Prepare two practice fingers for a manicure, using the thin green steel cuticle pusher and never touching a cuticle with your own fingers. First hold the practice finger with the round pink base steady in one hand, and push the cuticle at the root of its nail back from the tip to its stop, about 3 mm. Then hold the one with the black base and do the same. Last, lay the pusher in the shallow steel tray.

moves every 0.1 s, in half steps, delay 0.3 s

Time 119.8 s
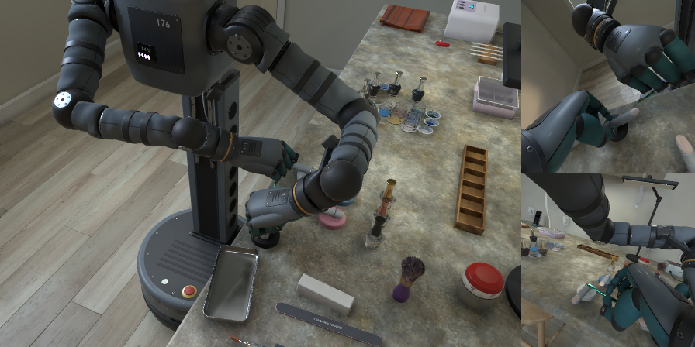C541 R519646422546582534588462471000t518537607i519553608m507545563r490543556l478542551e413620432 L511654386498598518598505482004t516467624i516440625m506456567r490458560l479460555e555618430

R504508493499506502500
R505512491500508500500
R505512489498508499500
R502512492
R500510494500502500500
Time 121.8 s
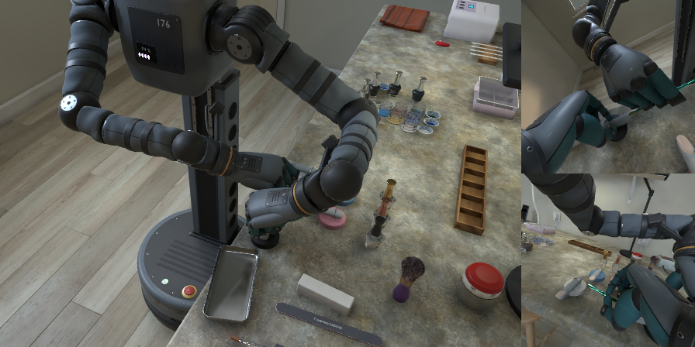C541 R520651415548582531586463466000t518538607i519553608m507545563r490543556l478542551e415622433 L511654386498598517598505482004t515467624i516440625m506456567r490458560l479460555e555618430

R503490520 L499502504500502500500
R501484523
R496484520e492486491 L498500501500500500500
R489486516 L499500504500498500500
R483486514 L500502506500492500500
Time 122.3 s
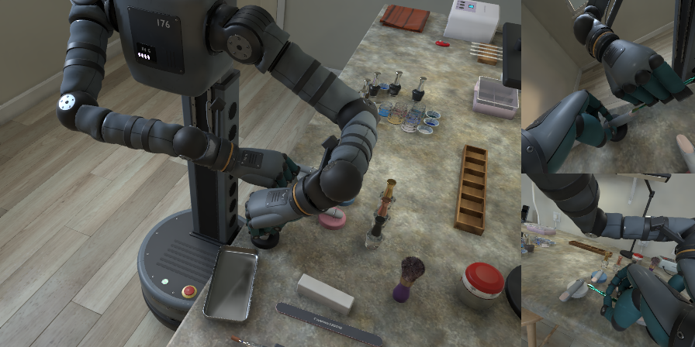C541 R520649418548582531586463466000t518538607i519553608m507545563r490543556l478542551e414621432 L511654386498598518598505481004t515467624i516440625m506456567r490458560l479460555e555618430

R481484513 L501502511500486500500
R478488510 L504500516500482500500
R475492507 L506502521500478500500
R472494504 L508502521500476500500
R470496502 L506500521502476499500t504495499i501506498
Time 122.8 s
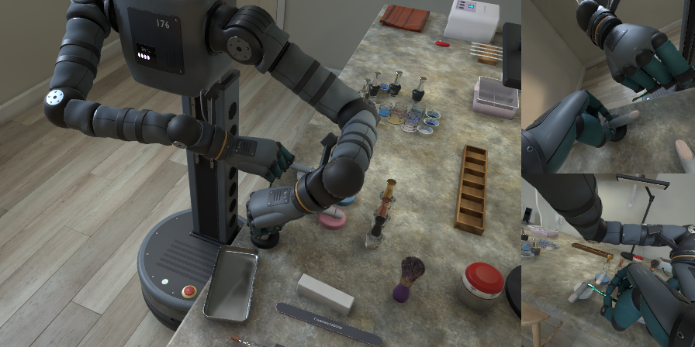C541 R516645420548582530586463466000t518538607i519553608m507545563r490543556l478542551e408618431 L511653387496598517599505491003t513466624i516440626m506456567r490458560l479460555e555620434

R471498500 L506500521502476499500
R471498500 L505500518500476500500
R473498500 L505500518500476500500
R473500498 L505500518500476500500
R474500496 L505500518500476500500
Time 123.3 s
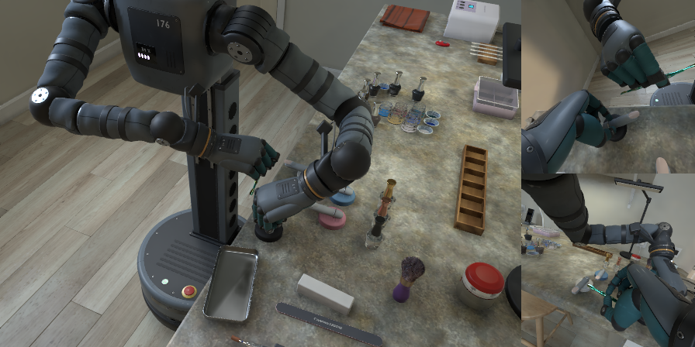C541 R508644420548582531586463466000t518538607i519553608m507545563r490543556l478542551e401619433 L513654392492598516599505516003t514466624i516440625m506456567r490458560l479460555e555625445

R476498495 L506500521500476500500
R478500491499500502500 L506500521500476500500
R480500490497500503500 L507500519501476498500
R481500486496502507500 L507500519501478498500
R484500483495502509500 L506500521502478501500
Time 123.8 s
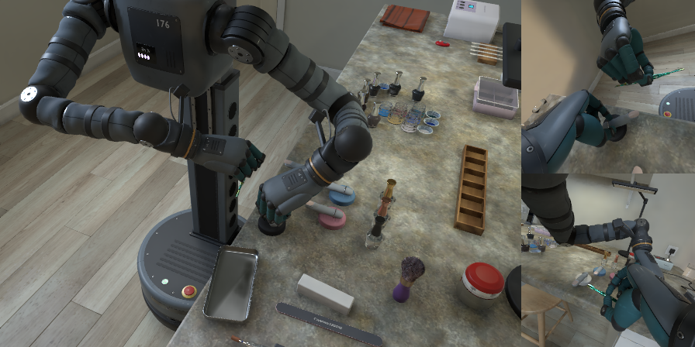C541 R501644418547583530586463466000t518538607i519553608m507545563r490543556l478542551e396619434 L515654396489598513592505539003t514466624i516440625m506456567r490458560l479460555e553629456

R487502481493502508500e498480491 L506502521502476501500
R489502482494502507500e500482492 L507502519500476500500
R491502481494502507500 L506500521500476500500
R494504479493502508500 L506500523500476500500t503495499i501508498m500501501
R496504478493502508500 L506500523500478500500
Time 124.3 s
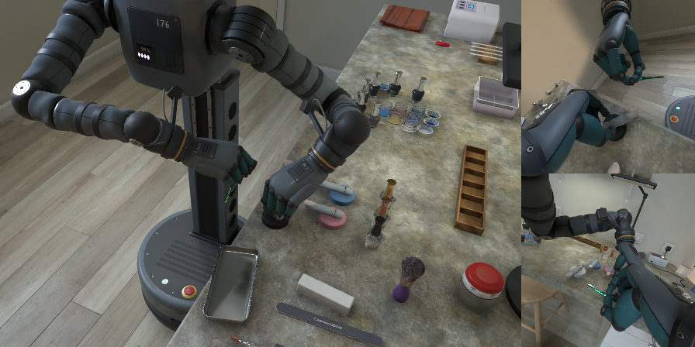C541 R497645413542587526588467466000t518538607i519553608m507545563r490543556l478542551e394615433 L517654400486598511582505557003t514465624i516439625m506456567r490458560l479460555e549632467

R499506481493502508500 L506500521501478498500
R503508484493502508500 L508502523501476498500
R505508485494502507500 L508502523500476500500
R508510488494502507500 L508500523500476500500
R512512489494502507500 L509500526500476500500
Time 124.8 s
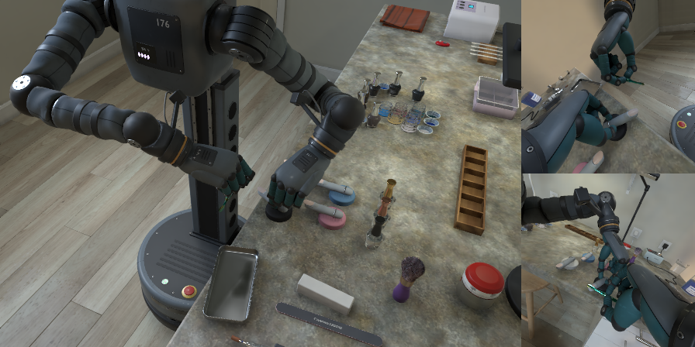C541 R497647406535591520590473466000t518538607i519553608m507545563r490543556l478542551e397612431 L519654405484598507567505574002t516465624i516439626m506457568r490458560l479460555e543633478

R514512489494504507500 L516502530500478500500
R515512492494504507500 L521502533500478500500
R518514495494502507500 L527502535502478501500
R523516494494502507500 L532502532502480501500t500496499
R523516494494502507500 L534502518501486498500
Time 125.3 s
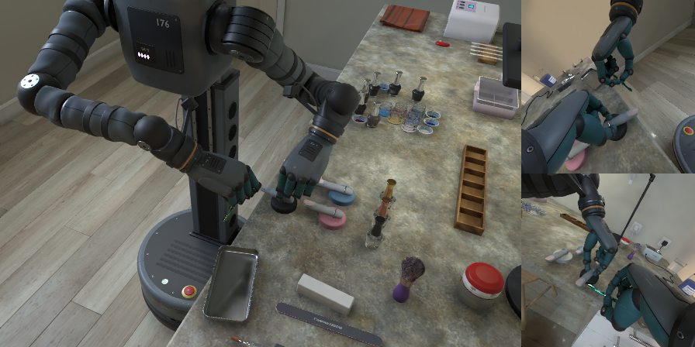C541 R500651402529595514591477465000t518538607i519553608m507545563r490543556l478542551e402610429 L523654413482598503546506589002t516465624i516439626m506457568r490458560l479460555e534633489

R522516496494502507500 L534502506
R523516494494502507500e533512501 L523502500
R521516494494502507500e530514503 L508500500500500500500
R516512496496502505500
R511508499497502503500
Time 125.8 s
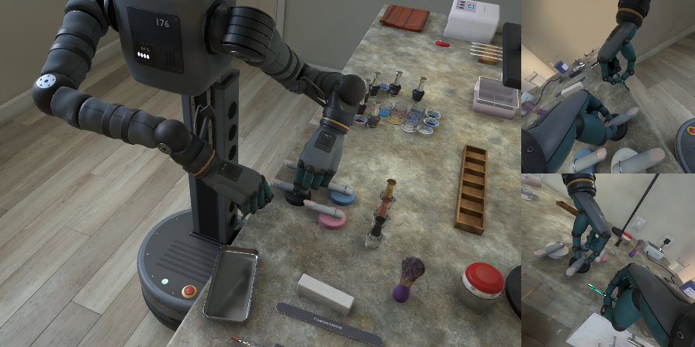C541 R506656400523597509592481465000t518538607i519553608m507545563r490543556l478542551e411611428 L530654416482598502539505592002t517465624i516439626m506457568r490458560l479460555e532631494

R506504500
hold
L502502501
hold
Lt498497499i500506498
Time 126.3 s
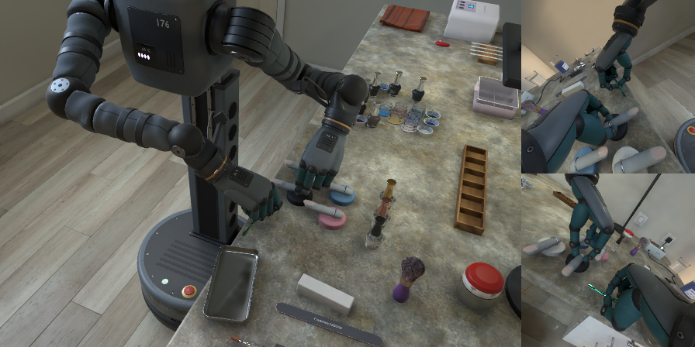C541 R509658399521598507592483464000t518538607i519553608m507545563r490543556l478542551e414611428 L530654416482598502538505592002t517465624i516439626m506457568r490458560l479460555e532631494

R499500502 L502500501t499499500i500502500
R499504504e505512504 L502498501t500501500i500499500
R499508504e507518506 L502494501t500501500i500499500
R499508502e506520508 L502488501t500502500i500498500
R499508502 L500476500t500503500i500498500
R499508504 L500466500t500506500i500494500m500500501r500500501l500500501
L505462497498504499500t499506500i499495500m500500502r500500502l500500502
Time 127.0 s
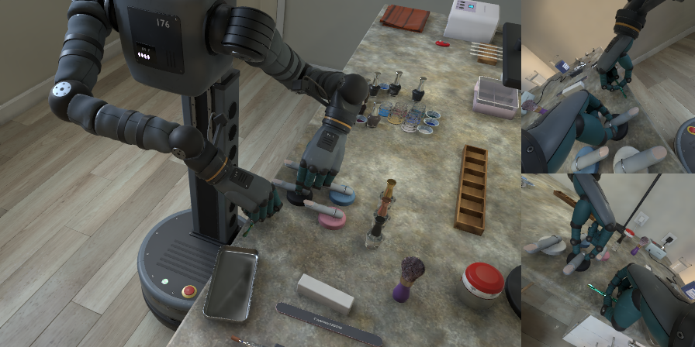C541 R509659399521598507592483464000t518538607i519553608m507545563r490543556l478542551e415615429 L530652416482598502538505592004t517466624i516438626m506457568r490458560l479460555e533631494

R498504501 L511464493499510498500m500500502r500500503l501501503e533496472
L516472488499514498500t498502500m500500502l501501503e531506457
R499500504 L517478486499516498500m500500502r500500502e531502459
L514484489499514498500t499501500m500500502r500500502l500500502e527494473
L510488495499510498500m500500502
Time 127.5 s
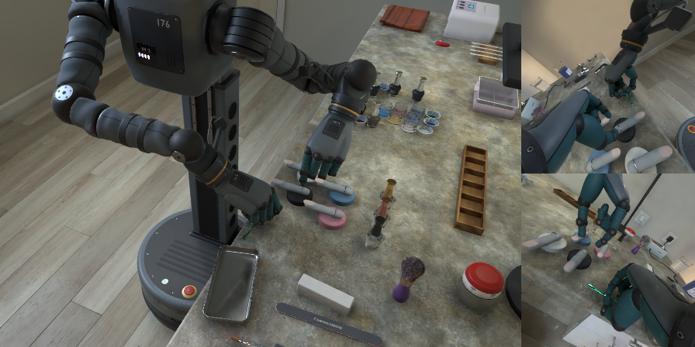C541 R509661399521598507592483464000t518538607i519553608m507545563r490543556l478542551e415616430 L534643413484599502546505589014t516473624i515432626m506457571r490458563l479461558e540630488

L504492499499506498500m500500502r500501501
Lm500500502r500501501
L499500502
hold
hold
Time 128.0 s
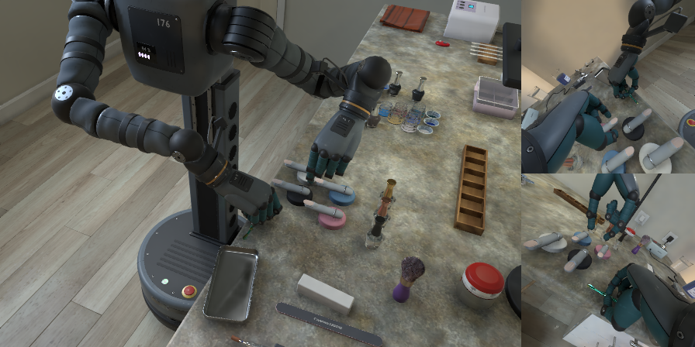C541 R509661399521598507592483464000t518538607i519553608m507545563r490543556l478542551e415616430 L535641412486599503552505586014t515474624i515432626m507457574r490459565l479461560e544628484

Lt500504501i500495501
Lt500516502i499482501
Lt500529501i500470500
Lt500532498i500469497
Lt500525497i501479496
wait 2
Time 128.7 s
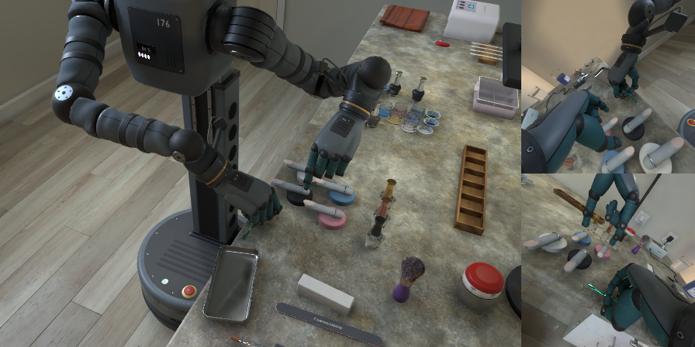C541 R509661399521598507592483464000t518538607i519553608m507545563r490543556l478542551e415616430 L536641411486599503551505586054t515499626i515404626m506457574r490459566l479461560e544628484

hold
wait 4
R499500502
R499502502
R499504502
R499504502
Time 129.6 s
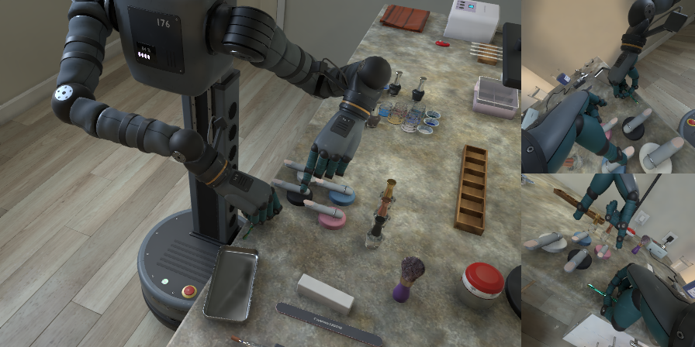C541 R509661399521598507592483464000t518538607i519553608m507545563r490543556l478542551e415616430 L536641411486599503551505586070t515512623i515399625m506457574r490459566l479461560e544628484

R499504502
R499504502
R499504504
R499506504
R499508502499500502500
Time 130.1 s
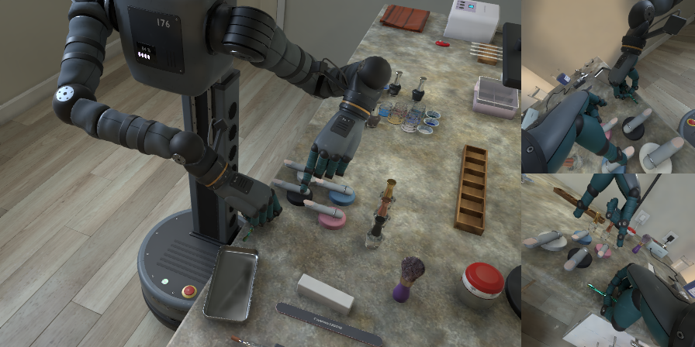C541 R509662399521598507592483464000t518538607i519553608m507545563r490543556l478542551e415616430 L536641411486599503551505586070t515512623i515399625m506457574r490459566l479461560e544628484

R499498502500500500500
R499498502500500500500
hold
hold
hold
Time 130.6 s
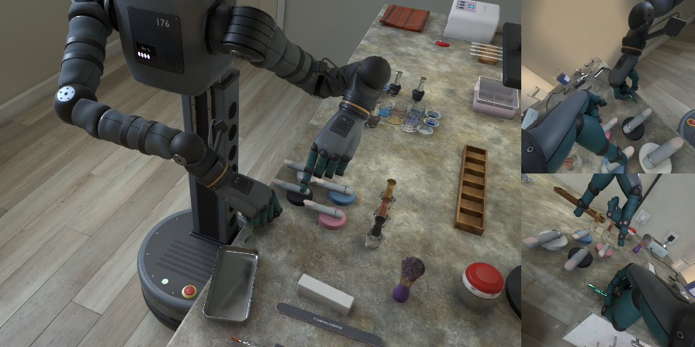C541 R509663399521598507592483464000t517538606i519553608m507545563r490543556l478542551e416616430 L536641411486599503551505586070t515512623i515399625m506457574r490459566l479461560e544628484

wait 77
Rt503519487
hold
hold
hold
hold
hold
hold
Rt503519488i505481484 Lt500497501i500499500
Rt501509495i502490493 Lt500489501i500505500
Rt500499500i500499500 Lt500484501i500511500
Ri500501500 Lt500486498i500511498
Rt500498500i499502500 Lt500489493i500511491
